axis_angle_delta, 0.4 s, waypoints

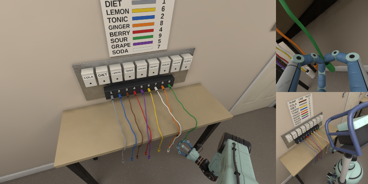R 371 -215 597, 91 42 -3, 18 -43 -88, 1, tips 0 -2 132, 12 7 132, -9 4 131. Base. Camera 52 187 1515, 69 -20 -69, -28 -96 0

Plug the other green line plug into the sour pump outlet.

position: -3.8 -2.3 2.8; rotation: -0.04 1.00 -0.08 8.0; gripper: 0.0; thumb: 0.0 1.0 -0.8; index: -1.5 -0.9 -1.0; middle: 1.3 -0.7 -1.0
base: 0.0 0.0 0.0
